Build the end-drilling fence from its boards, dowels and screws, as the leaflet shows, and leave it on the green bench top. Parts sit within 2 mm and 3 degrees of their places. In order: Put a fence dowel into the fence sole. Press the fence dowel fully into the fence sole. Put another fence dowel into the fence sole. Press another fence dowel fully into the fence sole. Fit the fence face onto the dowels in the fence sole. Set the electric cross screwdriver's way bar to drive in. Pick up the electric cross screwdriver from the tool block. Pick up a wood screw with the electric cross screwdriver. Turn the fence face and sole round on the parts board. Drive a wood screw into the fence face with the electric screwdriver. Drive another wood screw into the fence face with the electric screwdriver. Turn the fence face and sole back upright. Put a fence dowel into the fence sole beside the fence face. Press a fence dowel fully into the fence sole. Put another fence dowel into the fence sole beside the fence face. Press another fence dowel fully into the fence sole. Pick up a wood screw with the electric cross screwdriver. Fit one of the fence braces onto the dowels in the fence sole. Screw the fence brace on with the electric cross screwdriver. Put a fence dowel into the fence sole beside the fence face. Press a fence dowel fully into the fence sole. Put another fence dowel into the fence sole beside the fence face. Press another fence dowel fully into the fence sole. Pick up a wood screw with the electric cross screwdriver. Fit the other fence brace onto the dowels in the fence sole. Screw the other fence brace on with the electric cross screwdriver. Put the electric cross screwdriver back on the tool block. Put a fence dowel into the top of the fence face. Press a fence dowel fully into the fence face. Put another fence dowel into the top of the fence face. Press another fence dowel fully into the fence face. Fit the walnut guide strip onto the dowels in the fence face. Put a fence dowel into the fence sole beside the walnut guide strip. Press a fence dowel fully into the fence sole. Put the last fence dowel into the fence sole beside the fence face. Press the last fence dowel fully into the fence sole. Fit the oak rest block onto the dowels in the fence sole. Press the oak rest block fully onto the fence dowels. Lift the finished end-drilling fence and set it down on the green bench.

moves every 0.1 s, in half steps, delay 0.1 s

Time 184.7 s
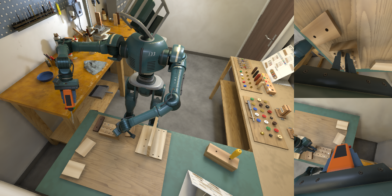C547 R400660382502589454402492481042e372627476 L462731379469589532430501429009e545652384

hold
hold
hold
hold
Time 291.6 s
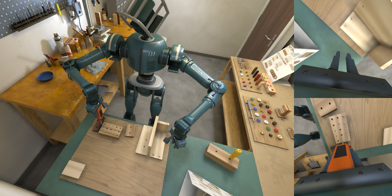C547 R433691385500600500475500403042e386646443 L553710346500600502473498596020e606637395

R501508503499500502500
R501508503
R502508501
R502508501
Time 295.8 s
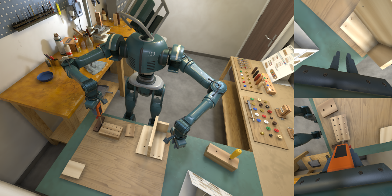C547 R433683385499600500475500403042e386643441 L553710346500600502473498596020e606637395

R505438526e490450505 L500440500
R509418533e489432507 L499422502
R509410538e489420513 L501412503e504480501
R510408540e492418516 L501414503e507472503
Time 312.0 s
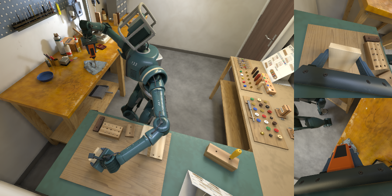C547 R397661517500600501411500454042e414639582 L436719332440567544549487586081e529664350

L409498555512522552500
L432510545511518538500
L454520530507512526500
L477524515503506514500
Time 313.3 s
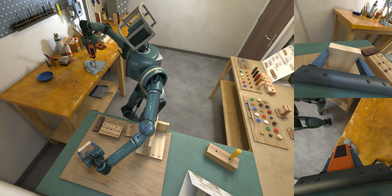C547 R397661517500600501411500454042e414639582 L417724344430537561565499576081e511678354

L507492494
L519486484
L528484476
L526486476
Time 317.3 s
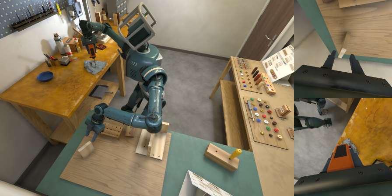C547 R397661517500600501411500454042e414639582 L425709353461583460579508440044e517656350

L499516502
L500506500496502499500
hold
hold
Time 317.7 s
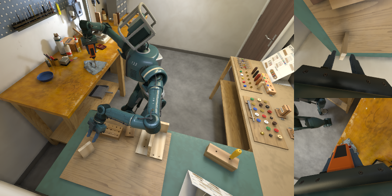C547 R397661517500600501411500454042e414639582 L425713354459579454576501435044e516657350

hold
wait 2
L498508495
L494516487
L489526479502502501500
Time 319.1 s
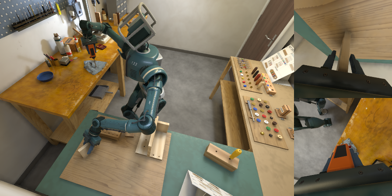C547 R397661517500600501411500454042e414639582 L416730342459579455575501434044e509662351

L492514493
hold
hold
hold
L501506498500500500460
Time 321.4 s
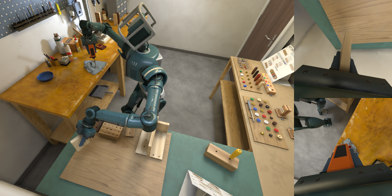C547 R397661517500600501411500454042e414639582 L415700340458579455575501434018e511653350

hold
hold
hold
B500500505
B500500515
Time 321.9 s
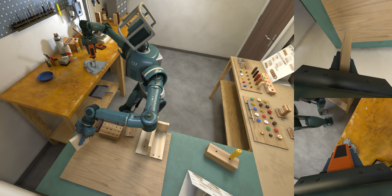C547 R397661517500600501411500454042e414639582 L415699340459579455575501434018e511652350

B500500527
B500500537
B500500547
L500498500 B500500556
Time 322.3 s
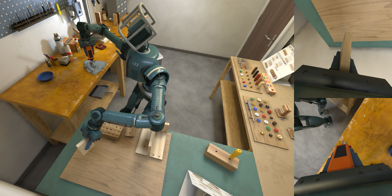C547 R395661507500600501416500446042e408639575 L428699333463579451580501441018e521652351

B500500563
B500500569
B500500574
B500501577
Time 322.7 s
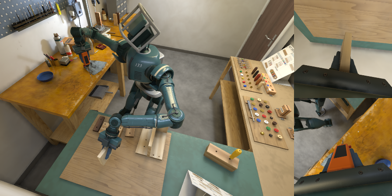C547 R392661485500600501428501431042e393639555 L459698320473579445590501457018e545652356

B500501579
B500500579
B500500579
B500500576
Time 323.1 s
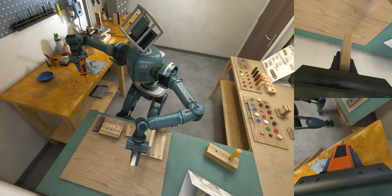C547 R395661457500600501446501416042e379639526 L499698313487579440598501480018e574652368

B500500570
B500500564
B500501558
B500501550
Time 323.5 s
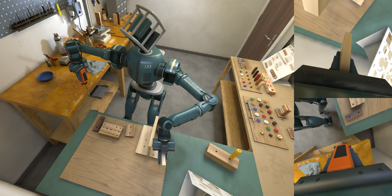C547 R403661435499600501464501407042e373639498 L534698315499579439600501500018e597652385

B500500540
B500500530
B500500519
B500500508
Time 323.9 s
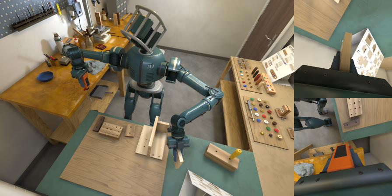C547 R409661424499600501475501403042e372639481 L553698319506579439599501512018e609652397

hold
hold
L499502504502492505500 B500500501
L498506506506484513500
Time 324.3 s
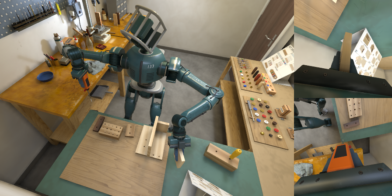C547 R410661423499600501476500403042e372639479 L554698320507579439599502513018e610652399

L495512509510472523500
L492516510514462531500
L491518512515456534500
L491516514515456534500
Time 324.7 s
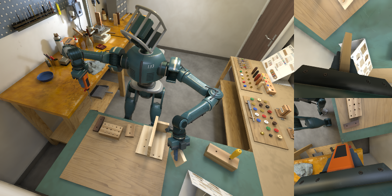C547 R410661423499600501476500403042e372639479 L553701322505585448591517537018e609653398

L491516514514454531500
L491516514514454531500
L489514513515454529500
L491514514517452528500
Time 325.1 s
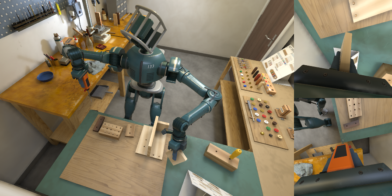C547 R410661423499600501476500403042e372639479 L551705324500591459568530567018e608655397

L489514513517450528500
L489512513516450525500
L489512513517450523500
L491512514517450523500
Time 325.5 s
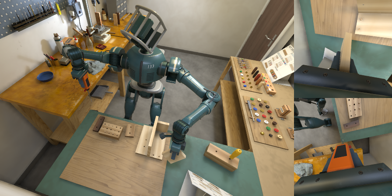C547 R410661423499600501476500403042e372639479 L549708327495595470532530590018e606657396

L489512513517450522500
L489510513518448520500e493502495
L489510513518448520500e495498496
L489510511519448518500e493504495
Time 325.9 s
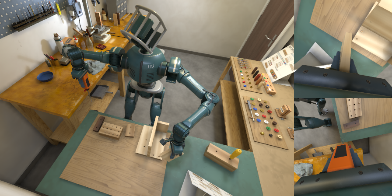C547 R410661423499600501476500403042e372639479 L546710330490598481491518598018e605659395

L488510510521448519500
L488510510521448517500
L488508510520448514500
L488508510520448514500
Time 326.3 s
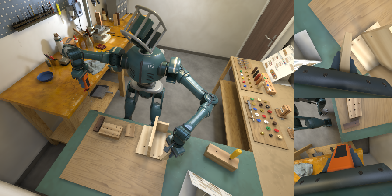C547 R410661423499600501476500403042e372639479 L544713332483598491453500588018e603660394

L488508510521448512500
L488508508521448512500
L488508508524448511500
L488508508524448511500
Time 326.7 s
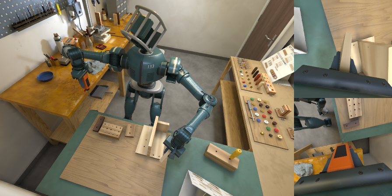C547 R410661423499600501476500403042e372639479 L541714334476597499424482562018e602662393

L486508508524446509500
L486508508524446509500
L486508508525448507500
L487506506525448507500
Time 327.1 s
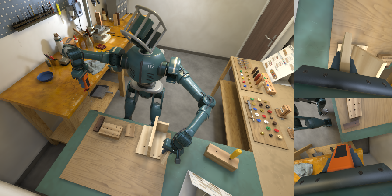C547 R410661423499600501476500403042e372639479 L538716336468595506408468523018e601664393

L488506504525448507500
L488506504526448505500
L487506506528450506500
L487506506528450506500
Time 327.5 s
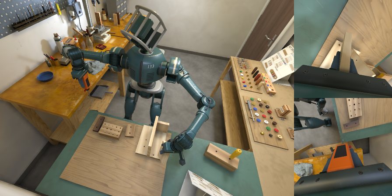C547 R410661423499600501476500403042e372639479 L535718337461591510409463480018e600666393

L488506504528450504500e498502499
L489506502530450505500e498500499
L487506501530450505500
L487506501530450505500
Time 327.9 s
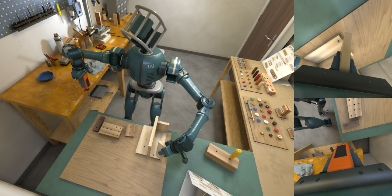C547 R410661423499600501476500403042e372639479 L533719338453587514426469441018e600667393

L487506501531452503500
L489506500531452503500
L489504500533452504500
L490504498531454503500
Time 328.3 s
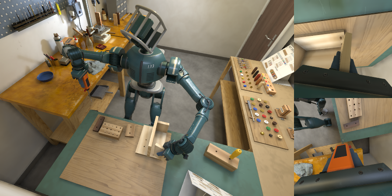C547 R410661423499600501476500403042e372639479 L530721338445582515453485413018e600669393

L492504499525464503500
L494502500516476502500
L498500499508488501500
hold
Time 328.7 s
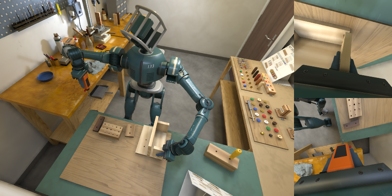C547 R410661423499600501476500403042e372639479 L528721338440579515475500403018e600670393

hold
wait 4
L497500503
L493502508
L491504512500498500500
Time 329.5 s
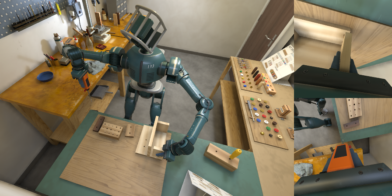C547 R410661423499600501476500403042e372639479 L528721338440579515476500403018e600670393

L489506513
L493510508
L496512505
L499512502
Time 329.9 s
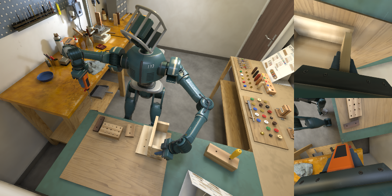C547 R410661423499600501476500403042e372639479 L526723340440579515476500403018e601671394

L500512500
L503512499
L502514501500500500500
hold
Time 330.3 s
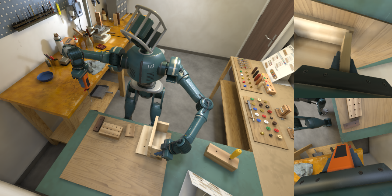C547 R410661423499600500476500403042e372639479 L526724340439578515476500403018e600671394

hold
hold
L499520502
L499526502
L499532502
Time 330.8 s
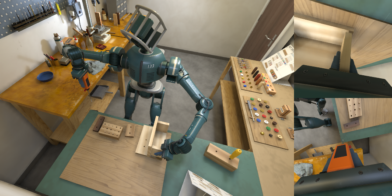C547 R410661423499600500476500403042e372639479 L526724340439578514477500403018e600671394

L499538502
hold
hold
hold
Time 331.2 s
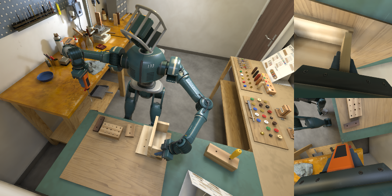C547 R410661424499600500476500403042e372639479 L526724340439578514477500403018e600672394

L499532502
L499526504
L500518504
L500512504
L502510507
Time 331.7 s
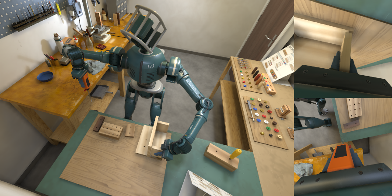C547 R410661423499600500476500403042e372639479 L526724340439578514477500403018e600672394

hold
L503510503
L504510500503500499500
L503510497
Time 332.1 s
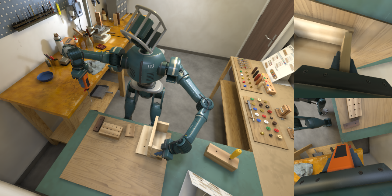C547 R410661423499600501476500403042e372639479 L526724340439578514477499403018e601671394

L501510496
L497510497
L494510498
L495510502
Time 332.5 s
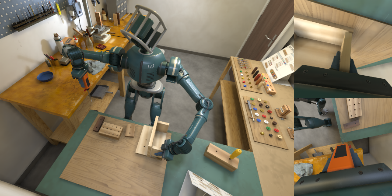C547 R410661423499600500476500403042e372639479 L526724340439578515477500403018e600672394

L494510504
L495510507
hold
L500512504
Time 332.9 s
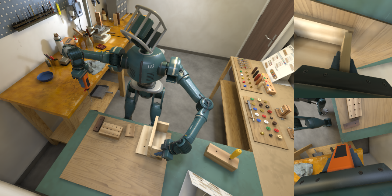C547 R410661423499600501476500403042e372639479 L526724340439578514477500403018e601671394

L502516505
L503522503
L502530501
L502534501
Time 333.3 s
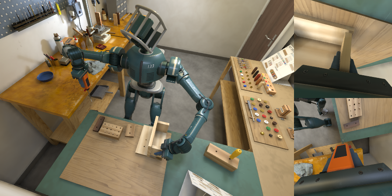C547 R410661423499600500476500403042e372639479 L526724340439578514477499403018e601672394

L502538501
hold
L501538503
hold
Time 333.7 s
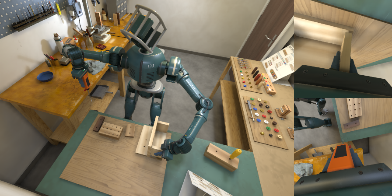C547 R410661424499600500476500403042e372639479 L526724340439578514477499403018e600672394

hold
hold
L501532503
L500526504
L502518505
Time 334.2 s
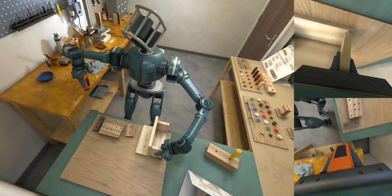C547 R410661423499600500476500403042e372639479 L526724340439578514477499403018e600672394

L503512508
L503510508
L505510508
L506510502
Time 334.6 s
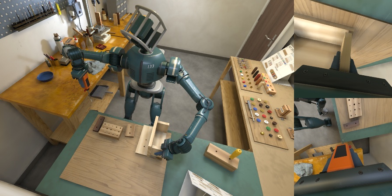C547 R410661423499600501476500403042e372639479 L526724340439578514477499403018e601672395

L507510498
L505510493
L499510491
L493510495
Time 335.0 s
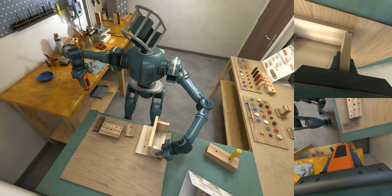C547 R410661423499600500476500403042e372639479 L527724340439578515477500403018e601672394

L490510498
L490510503
L492510505
L499510508
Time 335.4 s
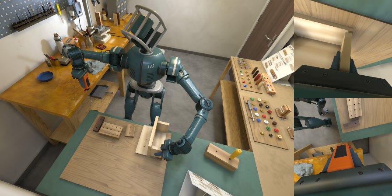C547 R410661423499600501476500403042e372639479 L525724340439578515477500403018e600672394

L503510510
L505510508
L507508505
L506516502
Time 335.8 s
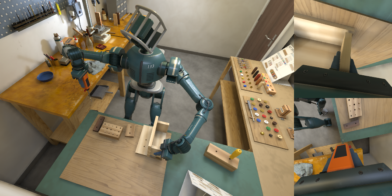C547 R410661423499600501476501403042e372639479 L525725341439578514477499403018e601672394

L504524500
L505526498
L505528498
hold
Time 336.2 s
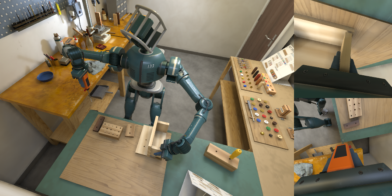C547 R410661423499600500476500403042e372639479 L525726340439578515477500403018e600672394

hold
L504534500
L502542501
L501542503
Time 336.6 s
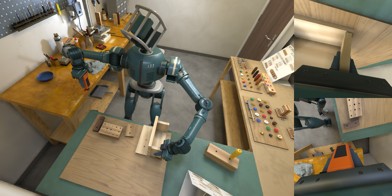C547 R410661423499600500476500403042e372639479 L525726340439578515476500403018e600673394

hold
hold
L501544503
L501548503
L501552503
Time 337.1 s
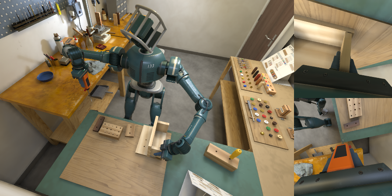C547 R410661424499600500476500403042e372639479 L525727340439578515476500403018e599673394

L501556503
hold
L501554503
hold
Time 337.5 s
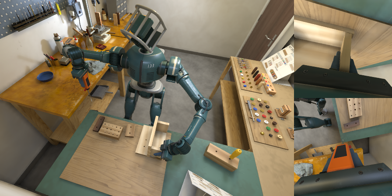C547 R410661424499600500476500403042e372639479 L525727340439578515476500403018e599673394

hold
hold
L501558503
L501562503
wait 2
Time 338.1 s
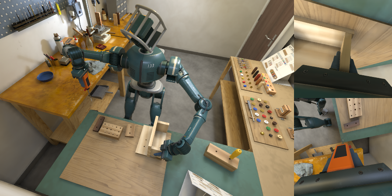C547 R410661424499600500476500403042e372639479 L525728340438577515476500403018e599673394

hold
R512510479504504491500 L501550503
R529520464505508481500 L501538503
R547534445508514467500 L501528503
R560544431510520457500 L501518503
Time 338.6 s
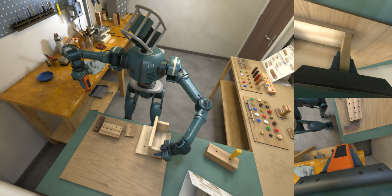C547 R412663421507600502473503404042e372639477 L525728340438577515476500403018e599673394

R567550425510522450500 L502514501
R570552424508524450500
R569554426508524450500
R567556425511522449500
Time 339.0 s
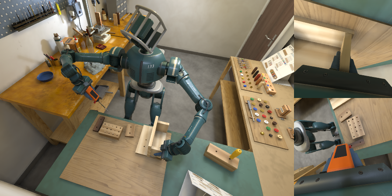C547 R426673405541591505463521410042e373643468 L525728340439577515476500403018e600673394

R565558424511522449500e510536457
R563558423508522450500e512540457
R563560425508522452500e514546456
R560562426509522454500 Le502498501
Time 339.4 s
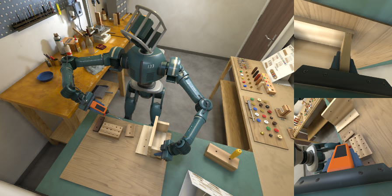C547 R440685389572569503462543418042e375651458 L525728340439578515477500403018e600673394

R557564428509522454500
R557564428509522454500
R557566430509522454500
R555564429509522454500
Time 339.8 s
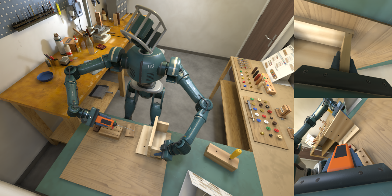C547 R453699373591541494468561428042e381664448 L525728340439578515477500403018e600673394

R552566432508520456500
R548562437507518458500
R539548448506516466500
R527532463504512478500
